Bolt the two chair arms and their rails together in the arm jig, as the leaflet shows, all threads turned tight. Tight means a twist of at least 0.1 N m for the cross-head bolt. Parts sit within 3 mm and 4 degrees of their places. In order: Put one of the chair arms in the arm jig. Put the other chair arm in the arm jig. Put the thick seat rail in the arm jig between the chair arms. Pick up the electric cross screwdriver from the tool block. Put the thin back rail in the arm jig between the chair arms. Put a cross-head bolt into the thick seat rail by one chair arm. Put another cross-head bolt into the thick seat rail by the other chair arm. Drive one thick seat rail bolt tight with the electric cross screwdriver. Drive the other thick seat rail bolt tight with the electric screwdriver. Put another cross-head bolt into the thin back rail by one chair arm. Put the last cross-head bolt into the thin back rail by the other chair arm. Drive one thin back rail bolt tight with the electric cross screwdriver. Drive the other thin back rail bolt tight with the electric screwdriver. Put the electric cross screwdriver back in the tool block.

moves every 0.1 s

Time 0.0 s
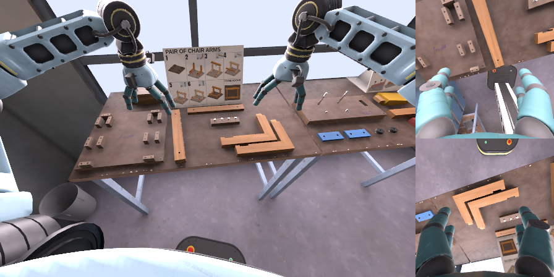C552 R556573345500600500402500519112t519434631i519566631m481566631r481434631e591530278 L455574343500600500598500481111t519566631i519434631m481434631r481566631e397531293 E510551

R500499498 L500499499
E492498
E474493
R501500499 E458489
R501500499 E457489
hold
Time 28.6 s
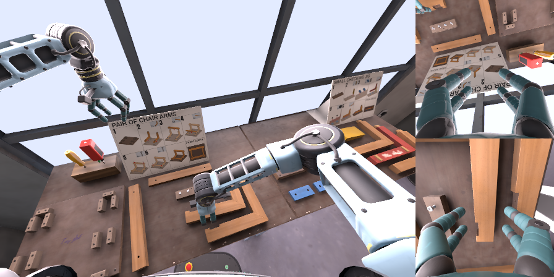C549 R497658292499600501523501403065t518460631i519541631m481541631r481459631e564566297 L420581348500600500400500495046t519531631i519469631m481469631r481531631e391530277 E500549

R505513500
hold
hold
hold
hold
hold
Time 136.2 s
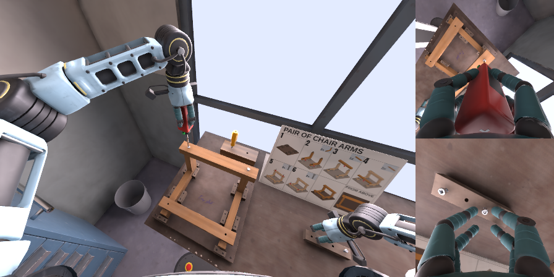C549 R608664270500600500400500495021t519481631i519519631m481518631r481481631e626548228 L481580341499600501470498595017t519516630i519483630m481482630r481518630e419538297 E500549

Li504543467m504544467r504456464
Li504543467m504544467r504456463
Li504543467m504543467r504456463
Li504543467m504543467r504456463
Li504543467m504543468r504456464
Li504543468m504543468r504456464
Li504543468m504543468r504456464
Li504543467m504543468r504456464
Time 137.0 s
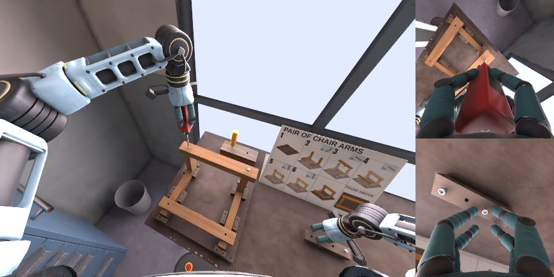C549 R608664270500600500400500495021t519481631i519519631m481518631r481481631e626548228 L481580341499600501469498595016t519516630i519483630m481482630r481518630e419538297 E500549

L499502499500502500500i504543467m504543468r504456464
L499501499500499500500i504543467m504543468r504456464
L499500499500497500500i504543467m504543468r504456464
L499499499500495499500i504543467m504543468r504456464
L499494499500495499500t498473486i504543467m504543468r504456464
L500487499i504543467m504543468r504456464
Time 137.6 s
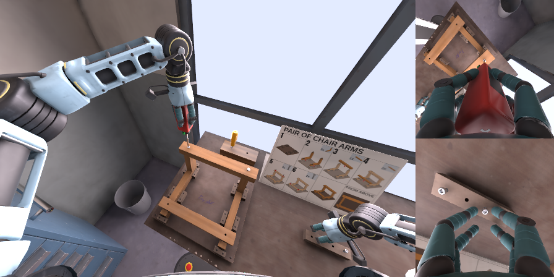C549 R608664270500600500400500495021t519481631i519519631m481518631r481481631e626548227 L480580341499600501464499593016t519516630i519483630m481482630r481518630e419538297 E500549

L508479494i504543467m504544467r504456464
L522473487501501500500i504543467m504543468r504456464
L543470478501504500500i504543467m504543468r504456464
L563471469500507500500i504543467m504543468r504456464
L580475462500510500500i504543467m504543468r504456464
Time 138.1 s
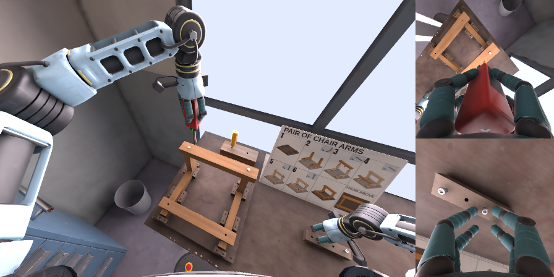C549 R608664269500600500400500495021t519481631i519519631m481518631r481481631e626548227 L488572337499600502465498594016t519516630i519483630m481482630r481518630e427533298 E500549

L589482457500514500500i504543467m504543468r504456464
L591492455500518500500i504543467m504543468r504456464
L589504455500520499500i504543467m504543468r504456464
L579512459500518499500i504543467m504543468r504456464
L565517466500514499500i504543467m504543468r504456464
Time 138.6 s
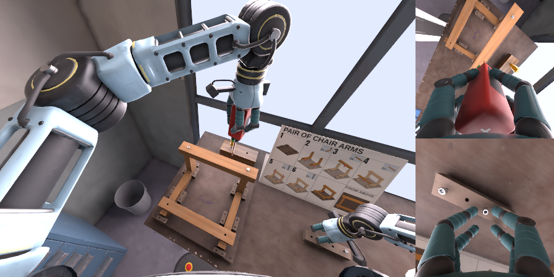C549 R608664269500600500400500495021t519481631i519519631m481518631r481481631e626548227 L524569320499600501487499599016t519516630i519483630m481482630r481518630e453530297 E500549

L546518475500509499500i504543467m504543468r504456464
L527518485i504543467m504543468r504456464
L512514492i504543467m504543468r504456464
Li504543467m504543468r504456464
L500504498i504543467m504543468r504456464
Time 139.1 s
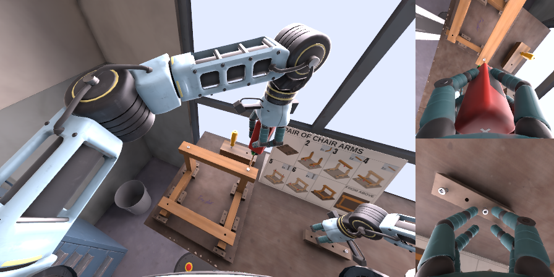C549 R607664270500600500400500495021t519481631i519519631m481518631r481481631e626548227 L536575314499600501494499600016t519516630i519483630m481482630r481518630e463533295 E500549

Li504543467m504543468r504456464
Li504543467m504543468r504456464
Li504543467m504543468r504456464
Li504543467m504543468r504456464
Li504543467m504543468r504456464
L497498499i504543467m504543468r504456464
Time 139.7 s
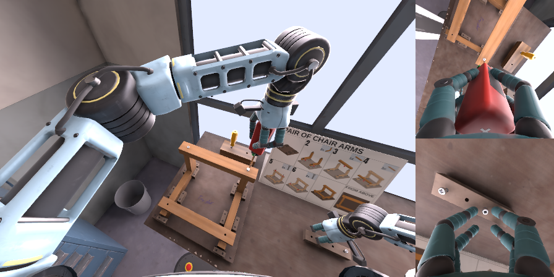C549 R608664270500600500400500495021t519481631i519519631m481518631r481481631e626548227 L537576314499600501494499600016t519516630i519483630m481482630r481518630e463533295 E500549

L497498499i504543467m504543468r504456464
L497498499i504543467m504543468r504456464
Li504543467m504543468r504456464
Li504543467m504543468r504456464
Li504543467m504543468r504456464
Li504543467m504543468r504456464
Li504543467m504543468r504456464
L498499498i504543467m504543468r504456464
L498502498i504543467m504543468r504456464
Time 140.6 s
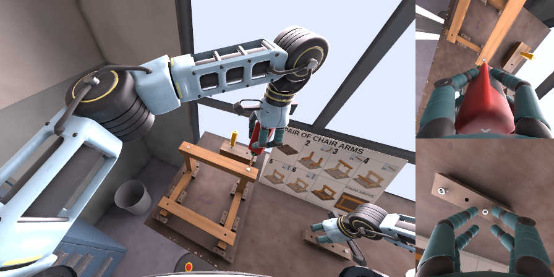C549 R608664270500600500400500495021t519481631i519519631m481518631r481481631e626548227 L536576314499600501494499600016t519516630i519483630m481482630r481518630e463533295 E500549

L498504497i504543467m504543468r504456464
L498507497i504543467m505543468r504456464
L499507498i504543467m505543468r504456464
L499508498i504543467m505543468r504456464
L499507498i504543467m505543468r504456464
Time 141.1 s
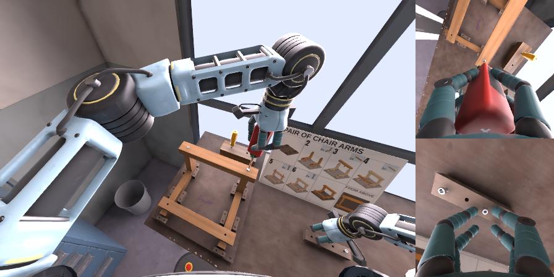C549 R608664270500600500400500495021t519481631i519519631m481518631r481481631e626548227 L536578314499600501494499600016t519516630i519483630m481482630r481518630e462534295 E500549

L498505498i504543467m505543468r504456464
L498505499i505543467m505543468r504456464
Li505543467m505543468r504456464
Li505543467m505543468r504456465
Li505543467m505543468r504456465
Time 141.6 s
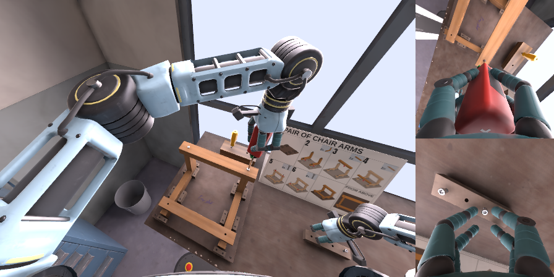C549 R608664270500600500400500495021t519481631i519519631m481518631r481481631e626548228 L536579314500600501494499600016t519516630i519483630m481482630r481518630e462535296 E500549

L499504499i505543467m505543468r504456465
Li505543467m505543468r504456465
Li505543467m505543468r504456465
Li505543467m505543468r504456465
Li505543467m505543468r504456465
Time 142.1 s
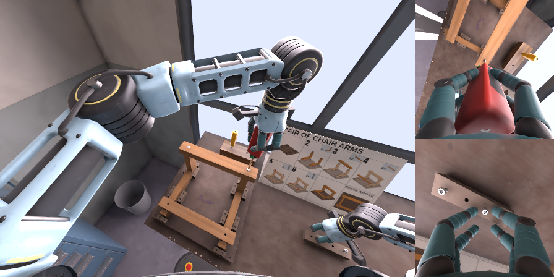C549 R608664270500600500400500495021t519481631i519519631m481518631r481481631e626548228 L536579314500600501494499600016t519516630i519483630m481482630r481518630e462535296 E500549

L499504499i505543467m505543468r504456465
Li505543467m505543468r504456465
L499504499i505543467m505543468r504456465
Li505543467m505543468r504456465
Li505543467m505543468r504456465
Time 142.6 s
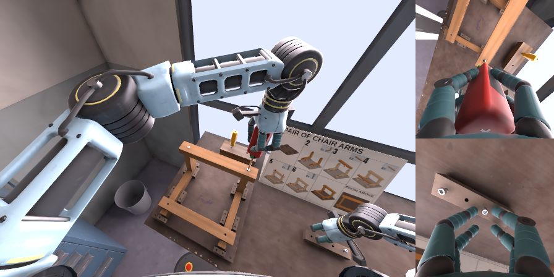C549 R608664270500600500400500495021t519481631i519519631m481518631r481481631e626548228 L536580314500600501494499600016t519516630i519483630m481482630r481518630e462535296 E500549

Li505543467m505543468r504456465
L499504499i505543467m505543468r504456465
Li505543467m505543468r504456465
Li505543467m505543468r504456465
Li505543467m505543468r504456465
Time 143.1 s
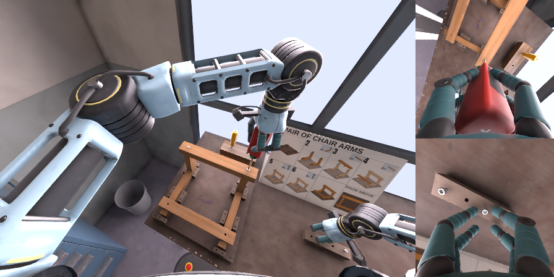C549 R608664270500600500400500495021t519481631i519519631m481518631r481481631e626548228 L536580314499600501494499600016t519516630i519483630m481482630r481518630e462535296 E500549

Li505543467m505543468r504456465
Li505543467m505543468r504456465
Li505543467m505543468r504456465
Li505543467m505543468r504456465
L498504499i505543467m505543468r505456465
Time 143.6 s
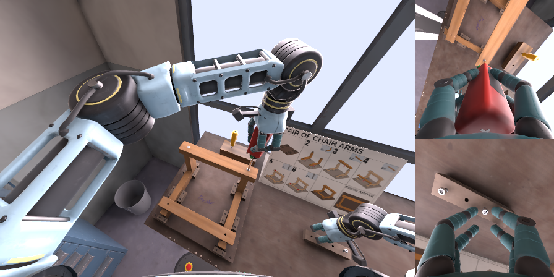C549 R608664270500600500400500495021t519481631i519519631m481518631r481481631e626548228 L536580314499600501494499600016t519516630i519483630m481482630r481518630e462535296 E500549

Li505543467m505543468r505456465
Li505543467m505543468r505456465
Li505543467m505543468r505456465
Li505543467m505543469r505456465
Lt497472486i505543467m505543469r505456465
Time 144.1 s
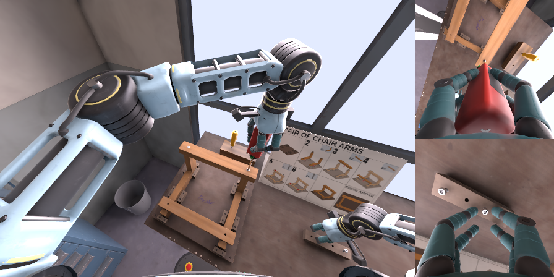C549 R608664270500600500400500495021t519481631i519519631m481518631r481481631e626548228 L536580314500600501494499600016t519516630i519483630m481482630r481518630e462535296 E500549

Li505543467m505543469r505456465
Li505543467m505543468r505456465
L499503499i505543467m505544468r505456465
Li505543467m505544468r505456465
Li505543467m505544468r505456465
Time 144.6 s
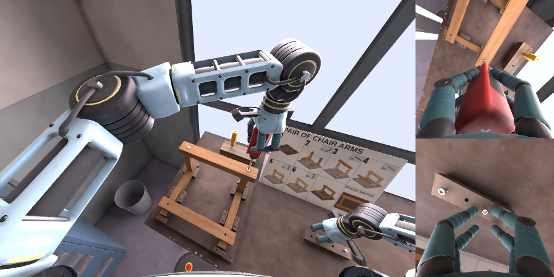C549 R608664270500600500400500495021t519481631i519519631m481518631r481481631e626548228 L536580314500600501494499600016t518516630i519483630m481482630r481518630e462535296 E500549

L499503499i505543467m505544468r505456465
Li505543467m505544468r505456465
Li505543467m505543468r505456465
Li505543467m505543469r505456465
L499504498i505543467m505543469r505456465
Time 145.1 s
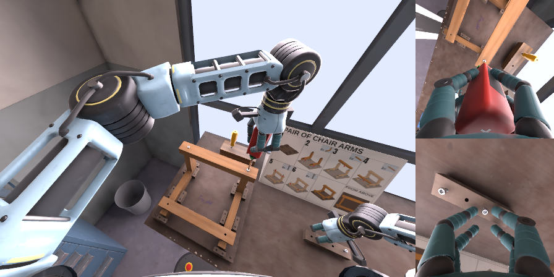C549 R608664270500600500400500495021t519481631i519519631m481518631r481481631e626548228 L536580314500600501493499600016t519516630i519483630m481482630r481518630e462535296 E500549

Li505543467m505543469r505456465
Li505543467m505543469r505456465
Li505543467m505543469r505456465
Li505543467m505543469r505456465
Li505543467m505543469r505456465
Li505543467m505543469r505456465
Li505543467m505543469r505456465
Li505543467m505543469r505456465
Li505543467m505543469r505456465
Li505543467m505543469r505456465
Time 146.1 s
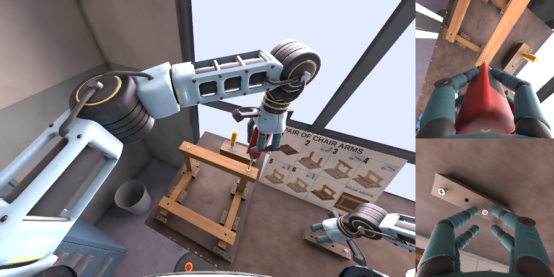C549 R608664270500600500400500495021t519481631i519519631m481518631r481481631e626548228 L536580314500600501492499600016t519516630i519483630m481482630r481518630e462535296 E500549

Li505543467m505543469r505456465
Li505543467m505543469r505456465
Li505543467m505543469r505456465
L499502499500500500500i505543467m505543469r505456465
L499501499500497500500i505543466m505543468r505456465
L499500499500495500500i505543466m505543468r505456465
L499499499500494500500t498472485i505543466m505543468r505456465
L499498499i505543466m505543468r505456465
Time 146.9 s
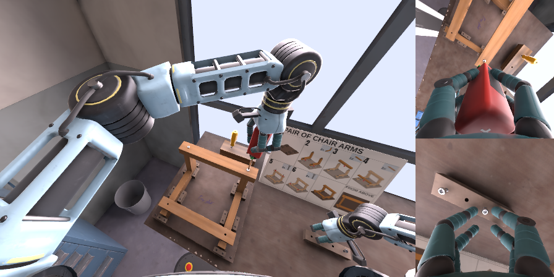C549 R608664270500600500400500495021t519481631i519519631m481518631r481481631e626548228 L536580314499600501488499599016t519516630i519483630m481482630r481518630e462535296 E500549

L499496498500497500500i505543466m505543468r505456465
L499494498i505543466m505543468r505456465
L498491498i505543466m505543468r505456465
L498490498i505543466m505543468r505456465
L498491498i505543466m505543468r505456465
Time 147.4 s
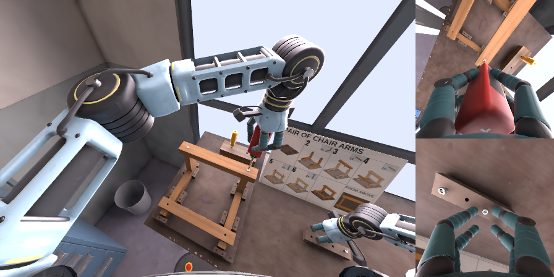C549 R608664270500600500400500495021t519481631i519519631m481518631r481481631e626548227 L536579314499600501485499599016t519516630i519483630m481482630r481518630e462534295 E500549

Li505543466m505543468r505456465
Li505543466m505543468r505456465
Li505543466m505543468r505456465
Li505543466m505543468r505456465
Li505543466m505543468r505456465
Li505543466m505543468r505456465
Rt500505500i500495500m500495500r500505500 Li505543466m505543468r505456465
R499500499501501500500 Li505543466m505543468r505456465
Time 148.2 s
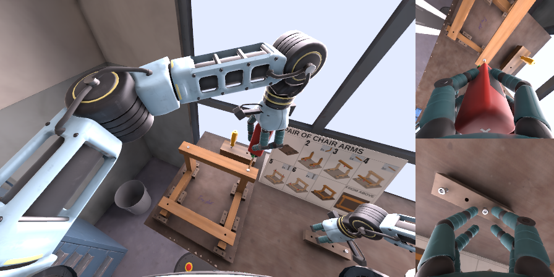C549 R608664270500600500400500495020t519482631i519518631m481518631r481482631e626548227 L536577314499600501485499599016t519516630i519483630m481482630r481518630e462533295 E500549

Rt500505500i500495500m500495500 Li505543466m505543468r505456465
Rt500505500i500495500m500495500r500505500 Li505543466m505543468r505456465
Rt500505500i500495500m500495500r500505500 Li505543466m505543468r505456465
R498499499t500505500i500495500m500495500r500505500 Li505543466m505543468r505456465
Rt500500499i500500499m500495500r500505500 Li505543466m505543468r505456465
